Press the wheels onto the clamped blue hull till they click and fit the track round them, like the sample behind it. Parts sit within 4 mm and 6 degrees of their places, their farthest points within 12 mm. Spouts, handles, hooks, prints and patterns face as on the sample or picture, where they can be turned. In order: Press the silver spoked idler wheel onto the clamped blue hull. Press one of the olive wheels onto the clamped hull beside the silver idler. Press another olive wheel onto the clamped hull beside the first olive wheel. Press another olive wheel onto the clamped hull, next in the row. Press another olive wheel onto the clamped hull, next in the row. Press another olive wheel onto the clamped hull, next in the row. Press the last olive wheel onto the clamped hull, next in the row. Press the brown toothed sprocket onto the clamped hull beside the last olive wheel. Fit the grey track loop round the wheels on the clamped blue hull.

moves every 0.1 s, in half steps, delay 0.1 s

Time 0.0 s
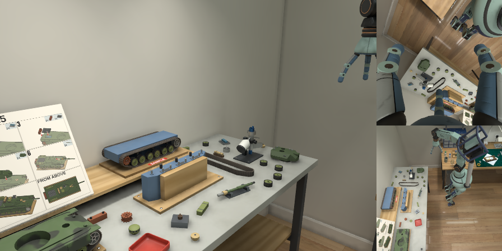C517 R660539529500600501445500416142t500418647i571541647m429541647e673470443

hold
B503501500
B511502500
B522505500
B534507500
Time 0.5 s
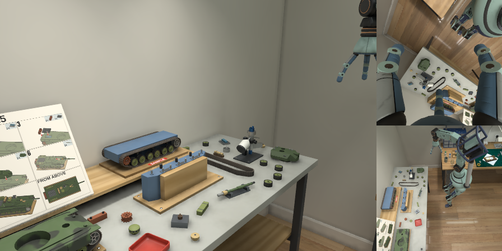C517 R658539530499600501445500416142t500418647i571541647m429541647e671470444

B544510500
B552511500
B557512500
B561513500
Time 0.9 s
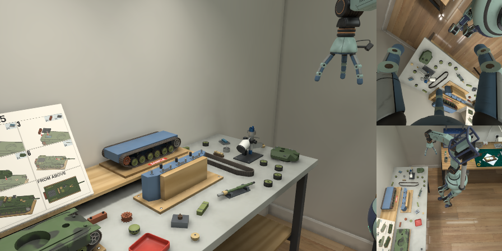C517 R635539539500600501445500416142t500418647i571541647m429541647e648470453

B564514500
B564514500
B563514500
B558513500
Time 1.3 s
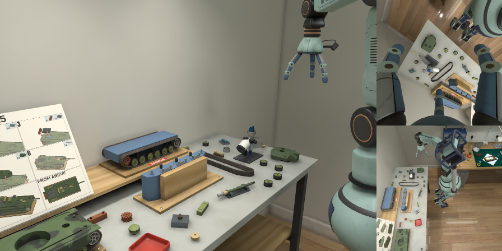C517 R608539549500600500445500416142t500418647i571541647m429541647e621470463

B552512500
B545510500
B537508500
B526506500
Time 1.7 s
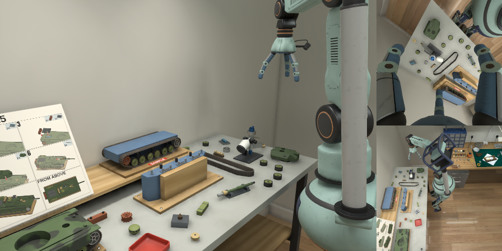C517 R590539556500600500445500416142t500418647i571541647m429541647e605470469

B516503500
hold
hold
hold
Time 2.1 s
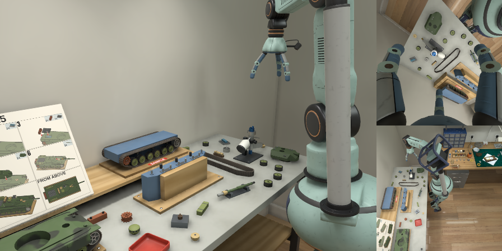C517 R585539559500600500445500416142t500418647i571541647m429541647e598470472

hold
hold
hold
hold
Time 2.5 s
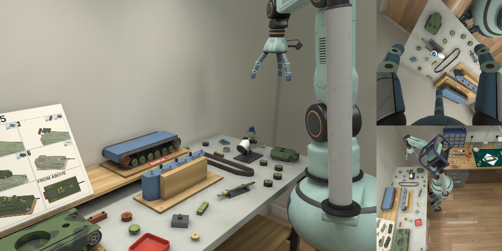C517 R585539558500600500445500416142t500418647i571541647m429541647e598470472

R490518507t500502500i498499500m502499500
R478538515500498500500t500512500i490494500m510494500
R471550522i490494500m510494500
R470552523500496500500t500510499i491495499m509495499
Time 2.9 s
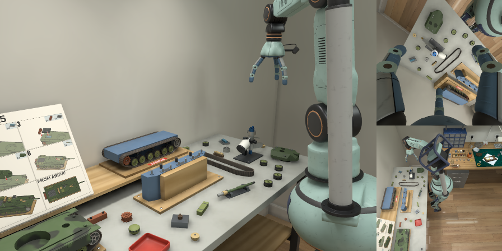C517 R581546561500600500446500416128t500428647i563536647m437536647e597470476

R468554522t500507499i491495499m509495499
R467556523t500506500i490495500m510495500
R467554523501498501500t500506500i489494500m511494500
R468554522501496501500t500506500i489494500m511494500
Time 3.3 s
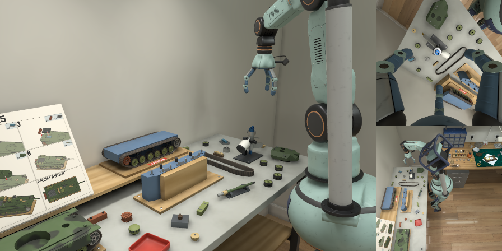C517 R575557566500600500447500415110t500435646i553531647m447531647e596471483

R468556522t500507500i490494500m510494500
R468556522500498500500t500508500i490494500m510494500
R468554522500496500500t500508500i490494500m510494500
R468554525t500509500i490494500m510494500
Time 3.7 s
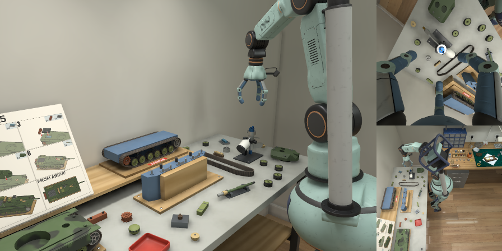C517 R568569570500600500449500414085t500444646i541524647m459524647e592473492

R468554525501498501500t500509500i490494500m510494500
R468554522501498501500t500510500i490494500m510494500
R468554522501496501500t500512500i496497500m504497500
R468556522t500512500i496497500m504497500
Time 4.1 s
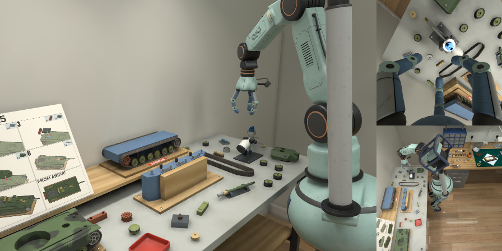C517 R560583576500600500452500412058t500457647i529517647m471517647e587478504

R468554522500498500500t500512500i497498500m503498500
R470554523500498500500t500503499i494497498m506497498
R468554525t500515495i478487491m522488491
R467554523501496501500t500504499i495498499m505498499
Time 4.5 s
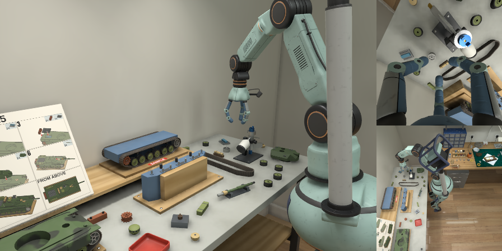C517 R553595581500600500453500412039t500468645i522512645m478513645e581485514

R468554522t500515496i485492494m515491494
R468556522500498500500t500496503i511507505m489506505
R471556522500498500500
R474558519500496500500
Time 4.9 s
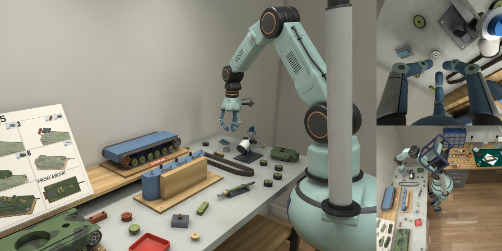C517 R547606585500600499455500411027t500475645i517510644m483510644e577491521

R480560514501496501500i506503501
R489556508
R497536503
R500518500
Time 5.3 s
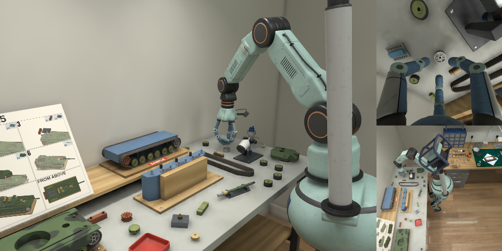C517 R543618588500600500457500410044t500470647i526515647m475515647e572498528

hold
R500502500
R500502500
hold
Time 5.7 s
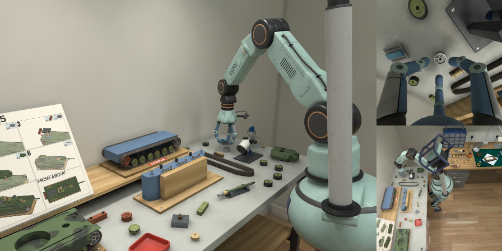C517 R543619588500600500457500410044t500470647i526515646m474515647e572500529

hold
hold
R501520499
R503540497500498500500t500505500i496498500m505497500
R501544496
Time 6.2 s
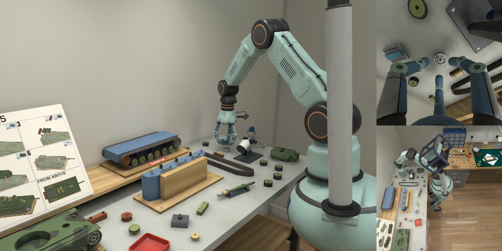C517 R543622588500600500457500410044t500470647i526515646m474515647e571502530

R500536497t500505500i496498500m505497500
R501520499t500505500i496498500m505497500
Rt500504500i496498500
Rt500501500i499499500m502499499
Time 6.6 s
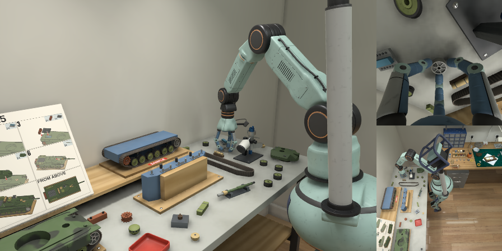C517 R543629587500600500458500409032t500476647i521513646m480511647e570504532

R500500500t500508496i490494495m512493494
Rt500515493i482490491m519489489
Ri482490490
R500496500t500515493i482489490m519489489
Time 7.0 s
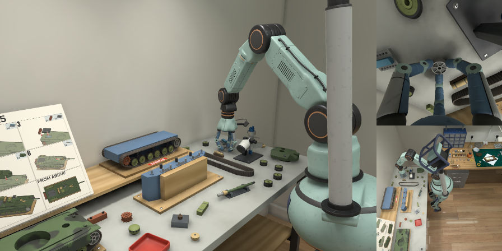C517 R543628587500600500458500409027t500478646i520511646m482510646e570504532

R499474499500504500500t500512495i485491493m516491492
R496448493500510500500i486492493m515491492
R488432473500516500500m516491492
R476428451499520499500
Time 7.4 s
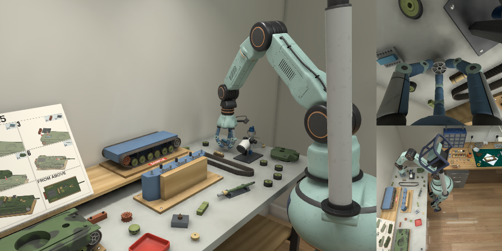C517 R543623587500600500454500411027t500479646i519511646m482510646e571501529

R463440430499522499500
R456456417500522500500t500514494i483490491m518490490
R454462409500522500500t500516493i481489490m520488489
R454464409497522500500t500517492i479488488m522487487
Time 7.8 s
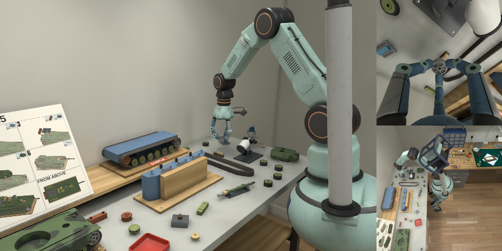C517 R535609570500600501439500421027t500479646i519511645m482510646e571488513

R452462407497522500500
R451464408497520500500
R451464408497520500500i480488489m521488488
R452464410499520501500
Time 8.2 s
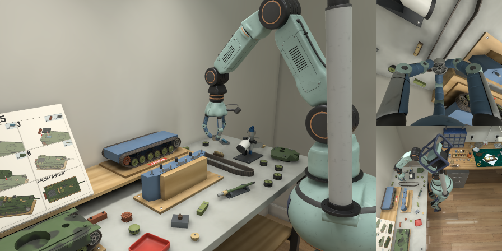C517 R524601549500600500427500432026t500479646i519511645m483510646e572482500

R452464410499522501500
R454464411497522500500
R458468421499518499500
R465474434500514500500
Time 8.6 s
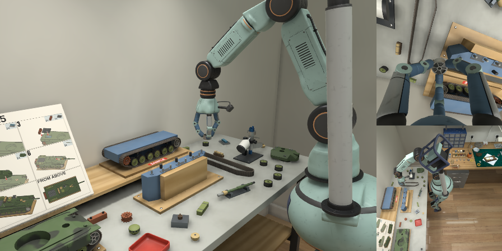C517 R515592530500600500417500444026t500479646i519511645m483510646e574478491

R478484460499510501500
R492494483t500511495i486492493m514491493
R496498496
hold
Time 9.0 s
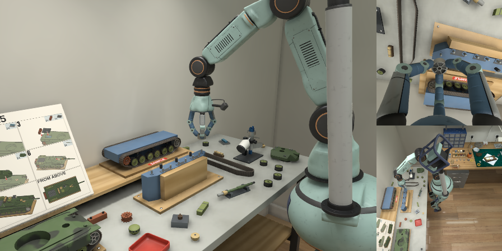C517 R511590522500600500414500449027t500479646i519511645m483510646e574478489

R499500499
hold
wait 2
R500504497
R501506496501502499500
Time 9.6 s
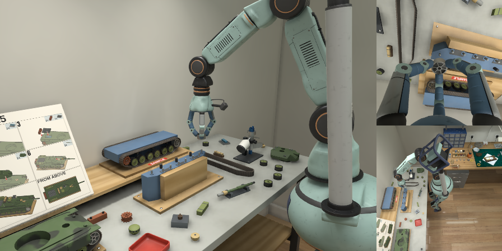C517 R510590522500600499414499449027t500478646i519511645m482510646e574478489

R501506496
hold
R501502499
hold
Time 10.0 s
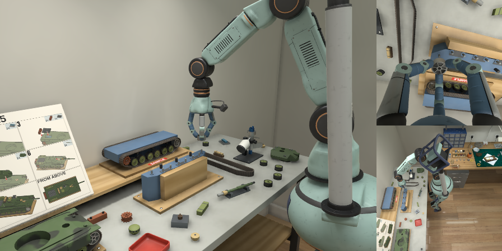C517 R511591521500600500413500450027t500478646i519511645m482510646e574478489

hold
hold
R500522500
R500542500
R500542500
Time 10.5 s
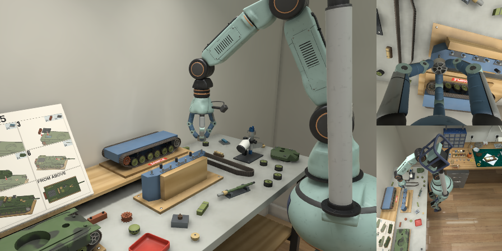C517 R511594521500600500414500450027t500478646i519511645m482510646e572479490

R500532500
R501526501
R501522501
R500514500
